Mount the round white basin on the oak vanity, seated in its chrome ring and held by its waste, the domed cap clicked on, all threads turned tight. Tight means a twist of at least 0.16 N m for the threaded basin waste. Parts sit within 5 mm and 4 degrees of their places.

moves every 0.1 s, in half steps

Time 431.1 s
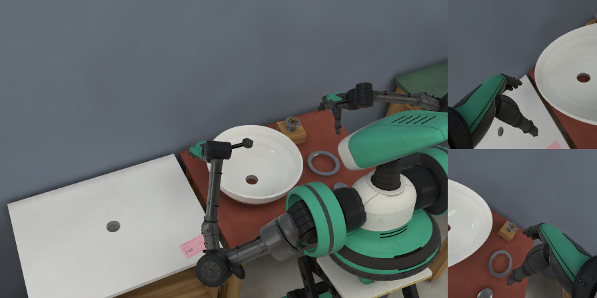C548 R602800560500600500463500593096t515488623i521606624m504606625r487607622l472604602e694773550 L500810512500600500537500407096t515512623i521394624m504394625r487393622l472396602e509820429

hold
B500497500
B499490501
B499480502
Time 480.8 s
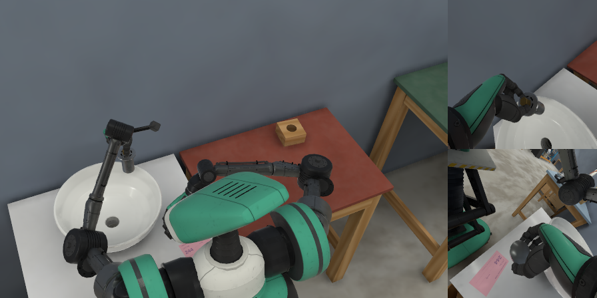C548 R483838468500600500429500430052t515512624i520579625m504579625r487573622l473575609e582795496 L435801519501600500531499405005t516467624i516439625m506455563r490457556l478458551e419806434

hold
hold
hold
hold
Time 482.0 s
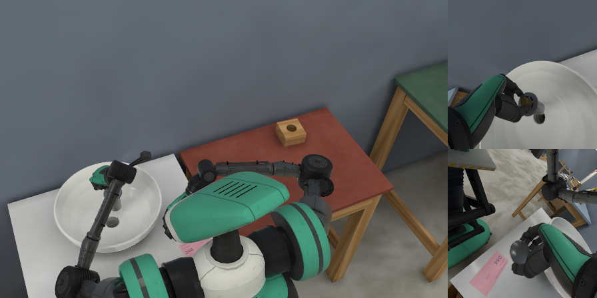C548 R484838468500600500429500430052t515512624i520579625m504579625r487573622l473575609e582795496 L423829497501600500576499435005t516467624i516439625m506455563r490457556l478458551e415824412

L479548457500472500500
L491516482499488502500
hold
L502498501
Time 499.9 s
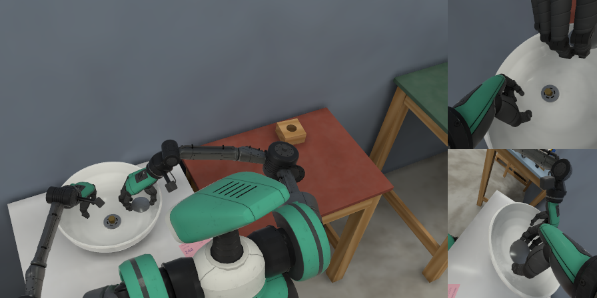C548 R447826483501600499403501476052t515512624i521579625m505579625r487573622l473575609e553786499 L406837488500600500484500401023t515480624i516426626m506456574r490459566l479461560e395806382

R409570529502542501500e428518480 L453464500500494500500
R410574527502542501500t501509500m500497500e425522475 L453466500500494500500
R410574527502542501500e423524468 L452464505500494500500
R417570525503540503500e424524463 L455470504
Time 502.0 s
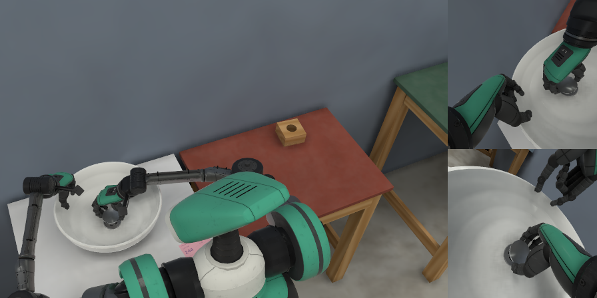C548 R422853489500600500401500517052t515512625i521579625m505579626r487573622l473575609e531795490 L393827489501600500490500401023t515480624i516426626m506456574r490459566l479461560e394802385

R501506498
hold
hold
hold
Rt502510499
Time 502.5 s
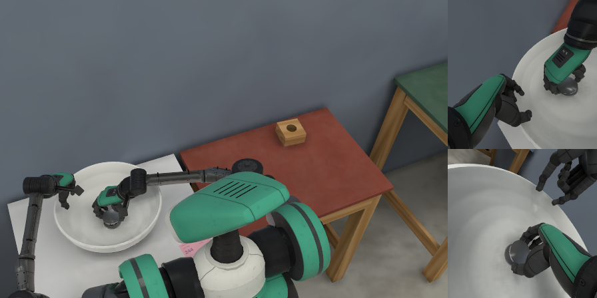C548 R422853489500600500401500517052t515512625i521579625m505579626r487573622l473575609e531796490 L393827489501600500490500401023t515480624i516426626m506456574r490459566l479461560e394802385

hold
hold
hold
R500502500t500505500i500497500m500499500
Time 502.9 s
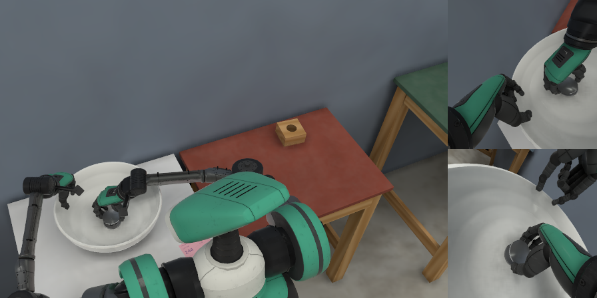C548 R422853490500600500401500517052t516512624i521579625m505579626r487573622l473575609e531796490 L393827489501600500490500401023t515480624i516426626m506456574r490459566l479461560e394802385

R500506500t499500500i500499500m500499500
Rt500499500i500501500m500501500r500501500l500501500
R501498498t500499500i500502500m500502500r500502500l500502500
R501482498t500499500
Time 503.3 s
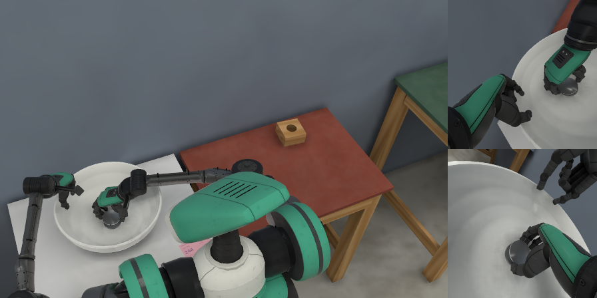C548 R422854489500600500401500517056t516510625i521581625m505581626r487575622l473577609e531796490 L393827489501600500490500401023t515480624i516426626m506456574r490459566l479461560e394802385

R501470498
R501474498r500501500l500501500
Rt500501500r500506500l500506500
Rr500507500l500507500
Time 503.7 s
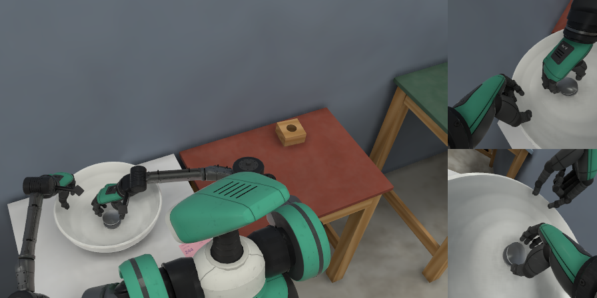C548 R422850489500600500401500517056t516510625i521582625m505581626r487578622l473581609e531794491 L393827489501600500490500401023t515480624i516426626m506456574r490459566l479461560e394802385

Rt499504500i500497500m499497500r500496500l500496500
Rt499509500i500492500m499491500r500488500l500488500
Rt499513500i500488500m499487500
Rt500512500i500488500m500487500r500495500l500495500
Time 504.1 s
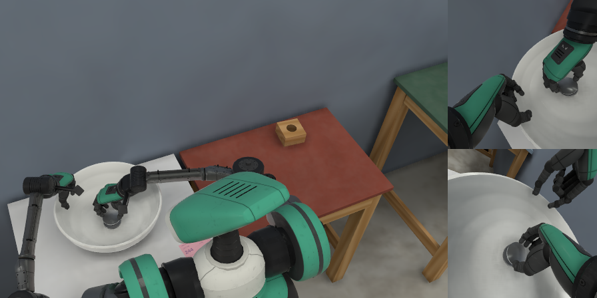C548 R422850489500600500401500517037t515520625i521572625m504571626r487569622l473571609e531795491 L393827489501600500490500401023t515480624i516426626m506456574r490459566l479461560e394802385

Rt500510500i500495500m500494500r500496500l500496500
Rt500504500i500495500m500496500
Ri500499500
Rt501504499i500496499m500497499
R500500500t500502500i500498500m500499500
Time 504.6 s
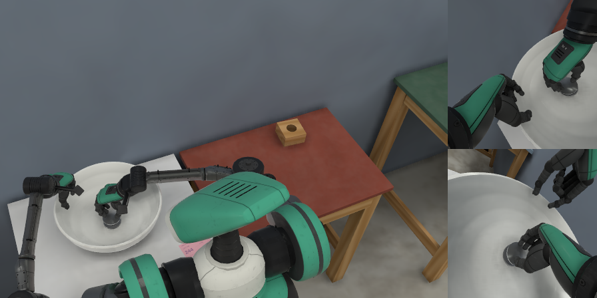C548 R422850489500600500401500517024t515527625i521566625m504565626r487566622l472568609e531795491 L393827489501600500490500401023t515480624i516426626m506456574r490459566l479461560e394802385

R500508500i500499500
R500516500m500501500
R500520500
R503522500
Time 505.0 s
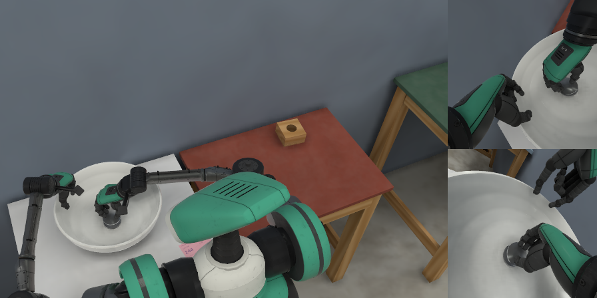C548 R422851489499600500401499517022t515528625i521565625m504564624r487566622l472568609e531795490 L393827489501600500490500401023t515480624i516426626m506456574r490459566l479461560e394802385

R503522500
Rm501502501
hold
Rm501502502
R504514501t500497500i500503500m500505502r500503500l500503500 L500500500500498500500
R520484504498506499500t500490500i500510500m500512502r500509500l500509500e520486514 L501494498500494500500
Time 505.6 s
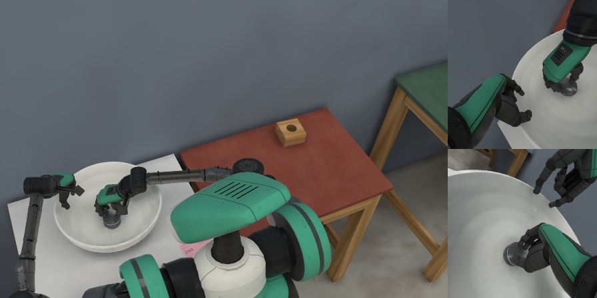C548 R422851489500600500401500517022t515529624i521566625m504565625r487566622l472568609e531795490 L393827488501600500490500401023t515480624i516426626m506456574r490459566l479461560e394802385

R539450509498514499500t500482499i500514500m500520501r500512500l500512500e540470527 L504486495500490500500
R561422517500520500500t500481499i500517500m500521499r500513500l500516500e560460534 L508480494500488500500
R577418520500524500500t500487500i500512500m500512499r500513500l500513500e571462533 L512480492500488500500
R587424523500530500500m500504500e580466529 L510480490500488500500
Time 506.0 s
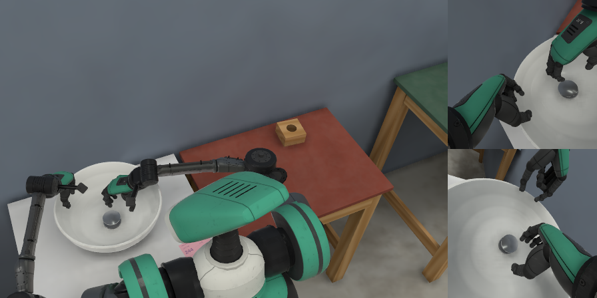C548 R433839492500600500404500529062t515509624i521584625m504588625r487581622l472586610e542789496 L394824487501600500498500400023t515480624i516426626m506456574r490459566l479461560e394801383

R591432528500532500500m500499500e579468524 L509484492500488500500
R593440535498532499500e580470519 L506484492499488502500
R593446541498532499500e579472514 L508482494499488502500
R597464546498534499500e580482507 L509482492500488500500
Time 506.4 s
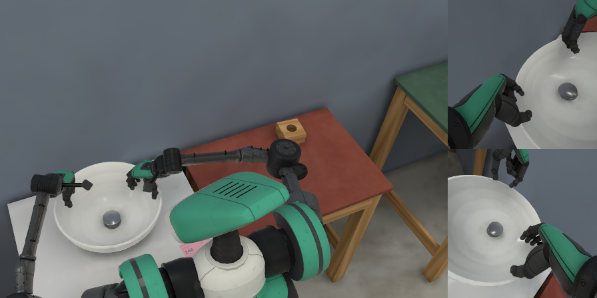C548 R452827499499600500413499550065t515507624i521586625m504587625r487586622l472589609e559783500 L396821486500600500506499400023t515480624i516426626m506456574r490459566l479461560e393800382

R597478552500536497500e580488501 L509480492500488500500
R597496559500536497500e581496497 L508482491500488500500
R594510565498538499500e579502492 L508484494500488500500
R595520570498538499500e575504487 L508482494500488500500
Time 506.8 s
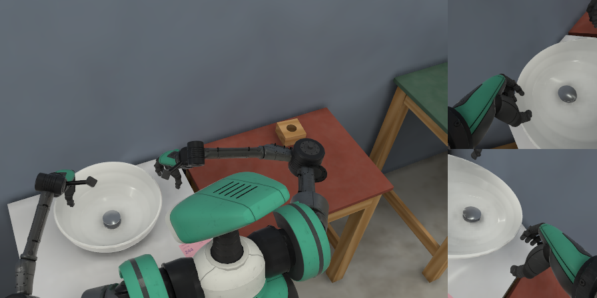C548 R472825511499600500429500570065t515507624i521586625m504587625r487586622l472589609e575782500 L397817484500600500515500401023t515480624i516426626m506456574r490459566l479461560e393798381

R586522566501534498500e567504485 L508482494500490500500
R557514541501522498500 L504488495500494500500
hold
hold
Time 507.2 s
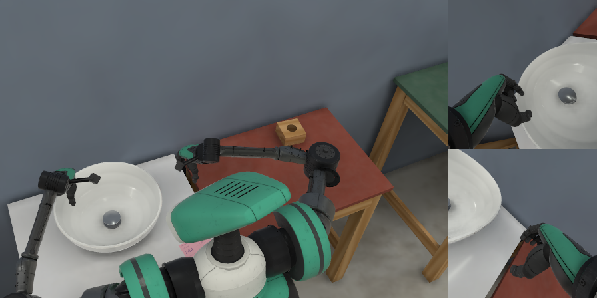C548 R484828519500600500442500581065t515507624i521586625m504587625r487586622l472589609e585783497 L398814483500600500520500402023t515480624i516426626m506456574r490459566l479461560e393797381

R497500500
L501500498
hold
hold
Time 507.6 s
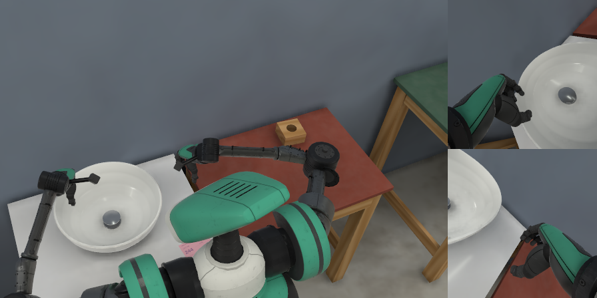C548 R483828520500600500441500581065t515507624i521586625m504587625r487586622l472589609e584783497 L398815483500600500520500402023t515480624i516426626m506456574r490459566l479461560e393797381

hold
hold
hold
hold
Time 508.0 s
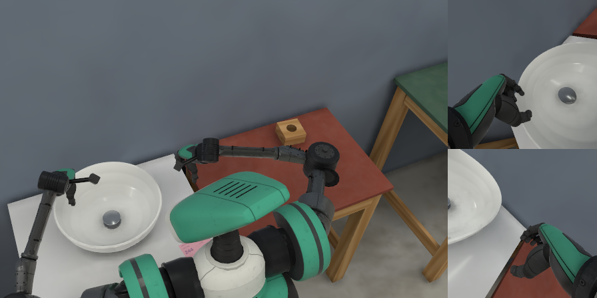C548 R483828520500600500441500581065t515507624i521586625m504587625r487586622l472589609e584783497 L398815483500600500520500402023t515480624i516426626m506456574r490459566l479461560e393797381

hold
hold
L500500500
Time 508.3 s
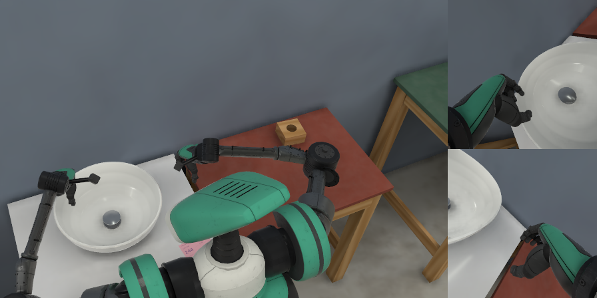C548 R483828520500600500441500581065t515507624i521586625m504587625r487586622l472589609e584783497 L398815483500600500520500402023t515480624i516426626m506456574r490459566l479461560e393797381

done
